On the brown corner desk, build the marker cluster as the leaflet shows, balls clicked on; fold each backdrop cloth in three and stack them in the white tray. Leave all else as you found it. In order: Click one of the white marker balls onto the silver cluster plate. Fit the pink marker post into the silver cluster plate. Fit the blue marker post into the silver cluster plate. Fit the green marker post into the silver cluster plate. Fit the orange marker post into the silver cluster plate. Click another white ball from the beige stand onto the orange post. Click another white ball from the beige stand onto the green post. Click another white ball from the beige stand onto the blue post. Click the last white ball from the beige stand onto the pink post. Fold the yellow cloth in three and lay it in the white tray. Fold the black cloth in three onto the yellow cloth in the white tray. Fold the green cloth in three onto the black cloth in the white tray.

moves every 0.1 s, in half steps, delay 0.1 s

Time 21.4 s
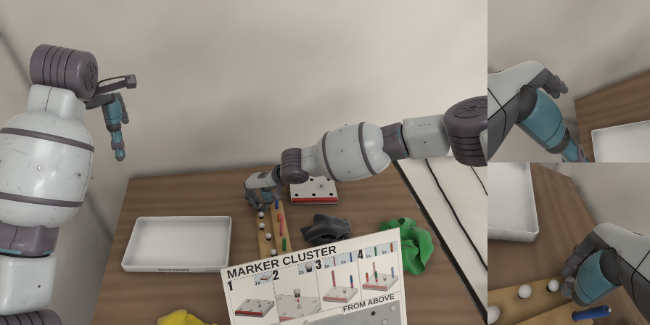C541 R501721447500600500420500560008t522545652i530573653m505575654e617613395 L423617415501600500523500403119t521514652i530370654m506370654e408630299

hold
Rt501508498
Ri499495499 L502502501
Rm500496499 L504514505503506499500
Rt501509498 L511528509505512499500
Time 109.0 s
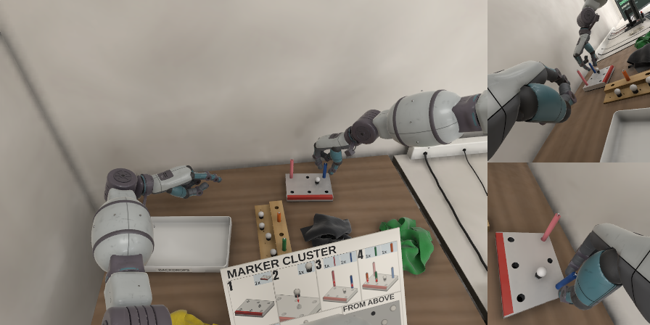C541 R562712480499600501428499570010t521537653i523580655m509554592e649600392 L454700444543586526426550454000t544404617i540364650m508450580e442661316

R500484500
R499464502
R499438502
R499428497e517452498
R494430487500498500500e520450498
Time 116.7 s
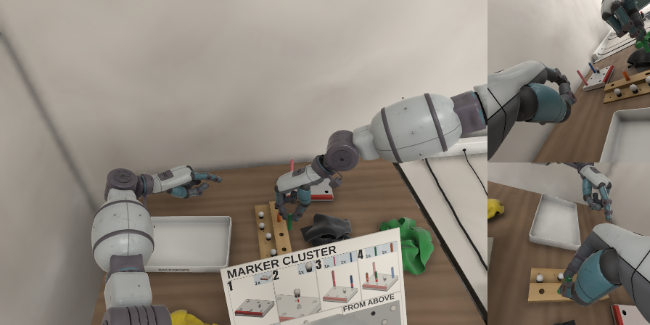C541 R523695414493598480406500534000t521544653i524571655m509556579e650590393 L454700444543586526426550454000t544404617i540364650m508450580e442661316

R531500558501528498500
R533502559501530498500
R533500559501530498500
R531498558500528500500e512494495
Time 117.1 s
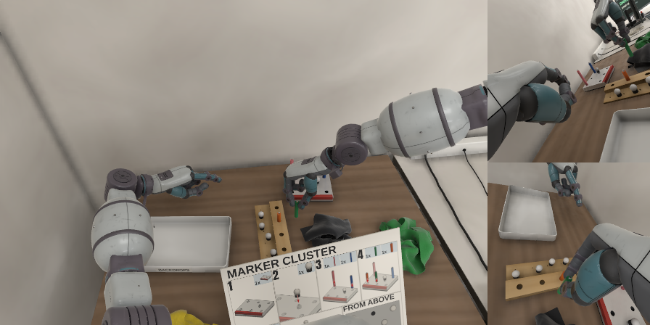C541 R530695427489598482416501555000t521544653i524571655m509556579e652587392 L454700444543586526426550454000t544404617i540364650m508450580e442661316

R528500558500522500500e506496497
R527500560501514498500
R526502559501508498500
R525500561
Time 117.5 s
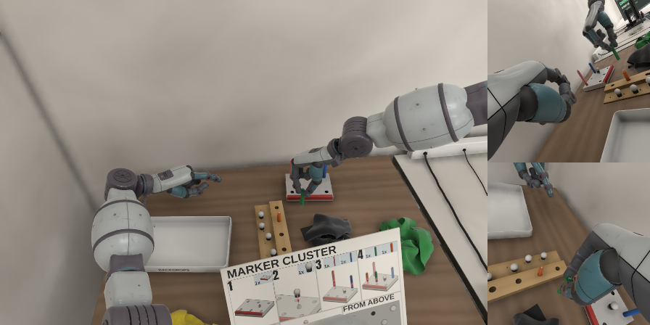C541 R535695438487598483424501565000t521544653i524571655m509556579e654586391 L454700444543586527426550454000t544404617i540364650m508450580e442661316

R526500562
R526500562
R525502561
R523500560e496524500
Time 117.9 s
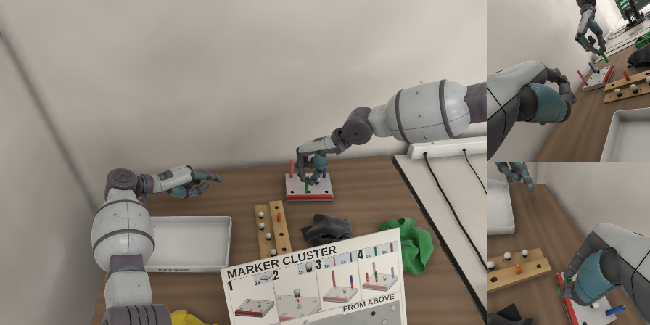C541 R540695450487598483425502566000t521544653i524571655m509556579e654590391 L454700444543587526426550454000t544404617i540364650m508450580e442661316

R520508553e493524500
R516518544e490528501
R511542525e487536502
R505552512e486536501
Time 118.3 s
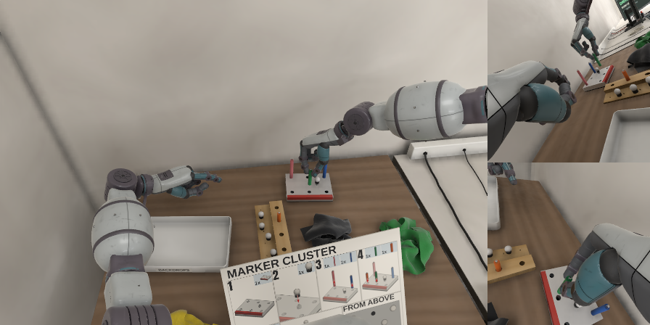C541 R545697461487598483425502566000t521544653i524571655m509556579e653596391 L454700444543587526426550454000t544404617i540364650m508450580e442661316

R500550500e488530500
R500536500e491522499
R500520500e496512500
Re498504499
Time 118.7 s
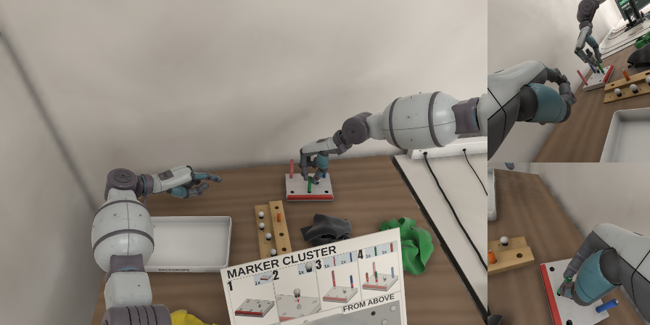C541 R545707463487598483425502566000t521544653i524571655m509556579e651602391 L454700444543587526426550454000t544404617i540364650m508450580e442661316

hold
hold
R502502501
hold
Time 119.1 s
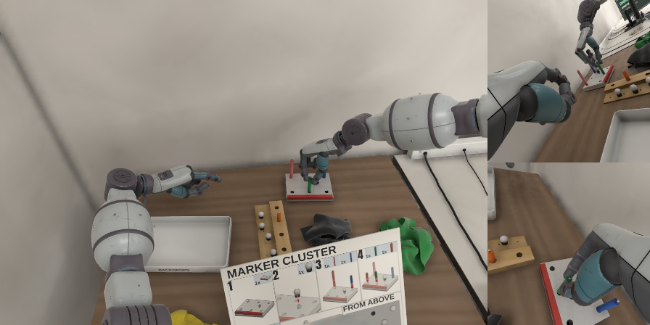C541 R545707463487598484425501566000t521544653i524571655m509556579e650603391 L454700444543586526426550454000t544404617i540364650m508450580e442661316

R501504503
R499504502
R500508500
R500506500t503511497m500500499
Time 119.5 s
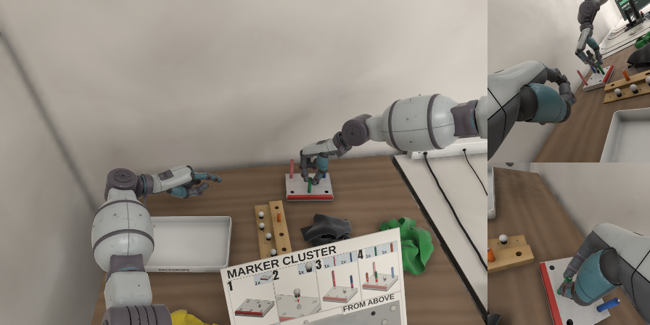C541 R545708463487598483425501566000t521544653i524571655m509556579e650604391 L454700444543586526426550454000t544404617i540364650m508450580e442661316

R500508500
R500506500
hold
R500502500
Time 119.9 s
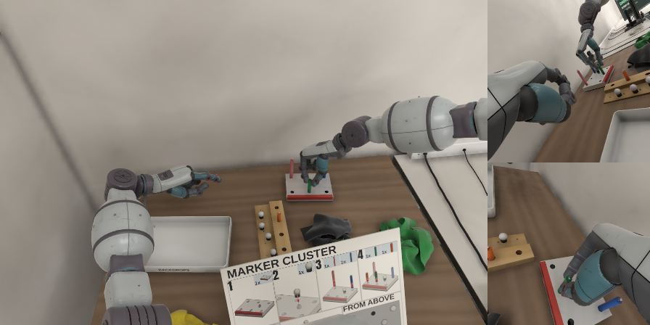C541 R545709463487598483425501566000t522544653i524571655m509556578e650605391 L454700444543587526426550454000t544404617i540364650m508450580e442661316

hold
hold
R500504500
R500508500
R500510500
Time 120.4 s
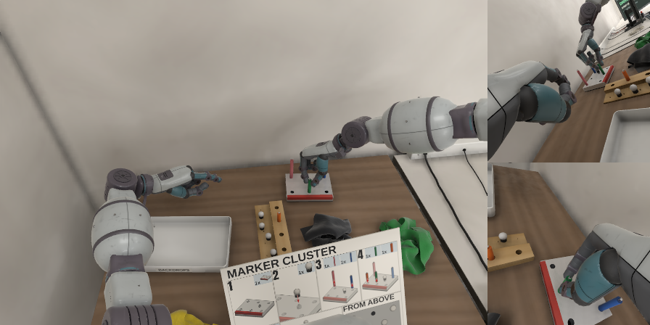C541 R545710463487598484425501566000t522544653i524571655m509556578e650605391 L454700444543586526426550454000t544404617i540364650m508450580e442661316

R500510500
R500508500
R500508500
R500508500
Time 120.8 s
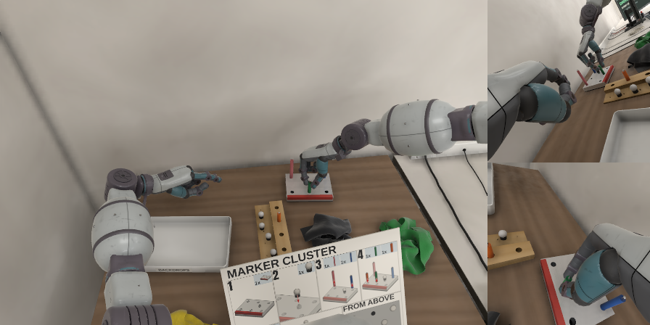C541 R545712463487598483425501566000t522544653i524571655m509556578e649607391 L454700444543587526426550454000t544404617i540364650m508450580e442661316

R500510500
hold
hold
hold
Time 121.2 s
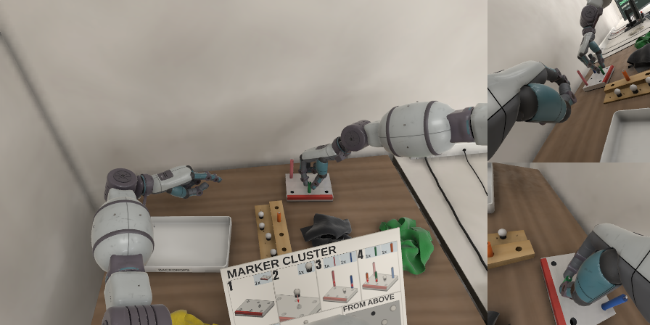C541 R545713463487598484425501566000t522544653i525571655m509556578e649608390 L454700444543586526426550454000t544404617i540364650m508450580e442661316

Rt501506499i501495499
R500502500t499500500i500500501
Rt500499500i500501500
hold
Rt501499500i500500499
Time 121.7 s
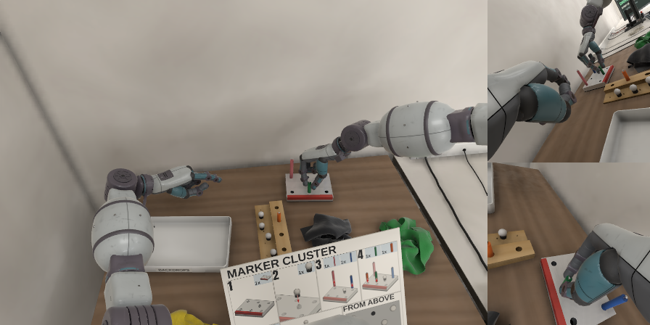C541 R545713463487598483425501566001t522543653i524572656m509556578e649608390 L454700444543586526426550454000t544404617i540364650m508450580e442661316

Ri500501500
Rt500495500i499505500m500500501
Rt500494500i499507500m500500502
Rt499496500i499505500m500499509
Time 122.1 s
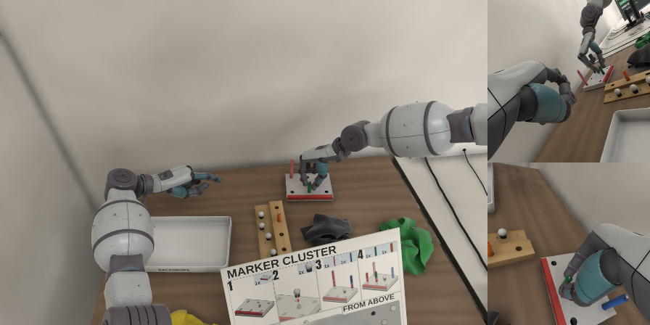C541 R545713463487598484425501566002t522542653i524573655m509556578e649608390 L454700444543586526426550454000t544404617i540364650m508450580e442661316

Rm500499506
R500498500m499499509
R500484500m499500507e503486502
R500470500e507474504
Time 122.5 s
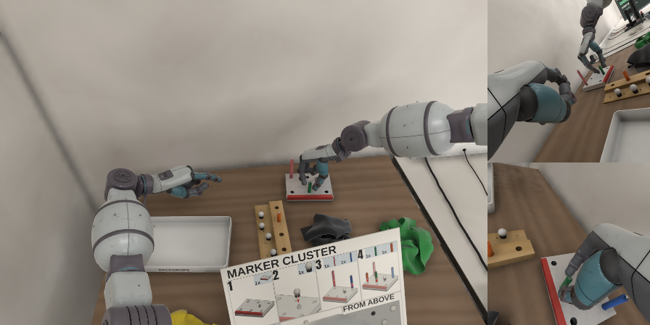C541 R545713463487598483425501566009t522537653i523579655m509554587e649608390 L454700444543586526426550454000t544404617i540364650m508450580e442661316

R498452496e511464504
R493450489m500500501e512460503
R482454475504498498500e503448506
R472472460509496493500
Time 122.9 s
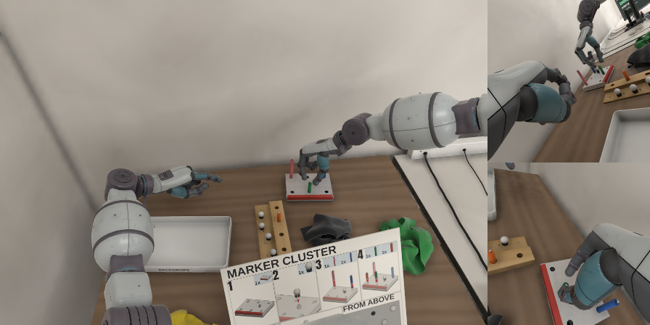C541 R545705462487598484425501566009t521537653i523579655m508554592e651601391 L454700444543586526426550454000t544404617i540364650m508450580e442661316

R461484447511496493500
R457490442511496493500
R453494442510496492500
R454498445507496492500
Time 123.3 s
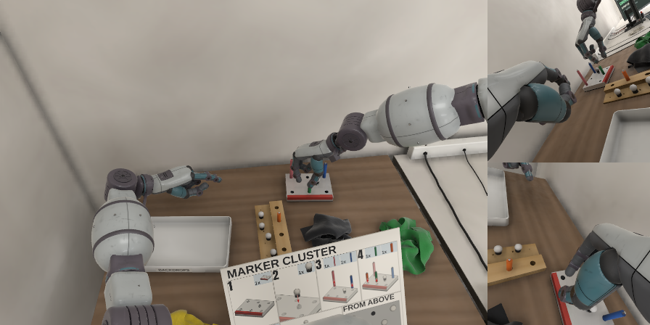C541 R538701453492599491424499564009t521537653i523579655m508554592e648589393 L454700444543586526426550454000t544404617i540364650m508450580e442661316

R450502447507498492500
R448504451508498495500e475516506
R444506453506498497500
R446508454505498496500
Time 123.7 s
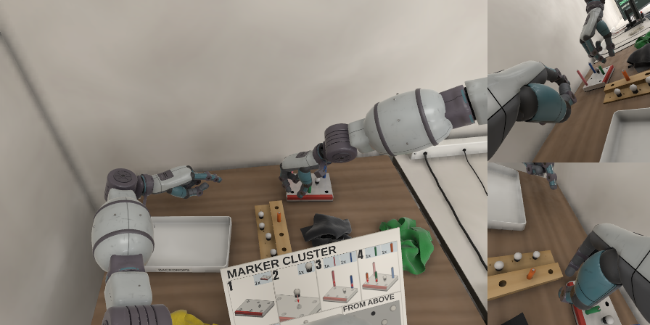C541 R528701442497600496422500563009t521537653i523579655m508554592e643589395 L454700444543587526426550454000t544404617i540364650m508450580e442661316

R451516457505498496500
R460524465505498496500
R475530479e477526503
R491530492e486520501
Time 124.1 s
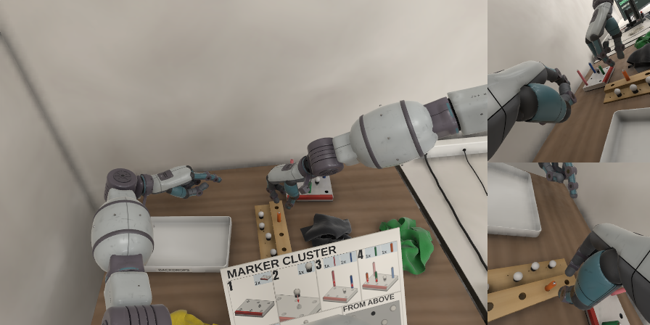C541 R519703434499600499422500562009t521537653i523579655m508554592e638595396 L454700444543586526426550454000t544404617i540364650m508450580e442661316

R500520500e496512500
hold
hold
hold
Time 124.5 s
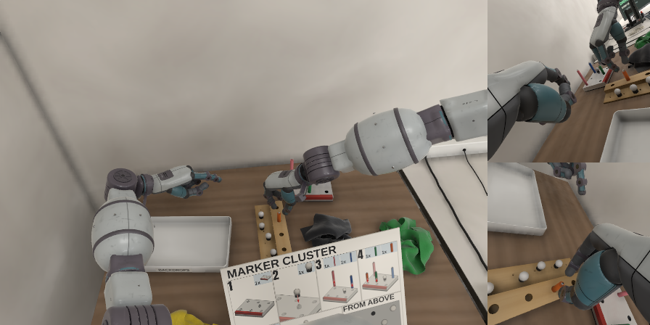C541 R517708433500600500421500562009t521537653i523579655m508554592e636597396 L454700444543587526426550454000t544404617i540364650m508450580e442661316

R500506500
R500512500
R500518500
R499522502t500501500i500499500
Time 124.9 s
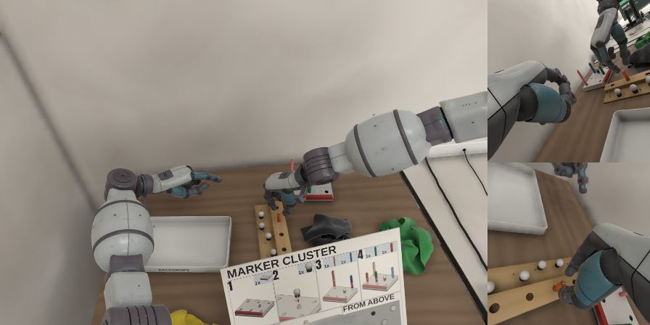C541 R517709432500600500421500562009t521537653i523579655m508554592e636598396 L454700444543586526426550454000t544404617i540364650m508450580e442661316

R497526501
R497524501
R498520499
R500516500
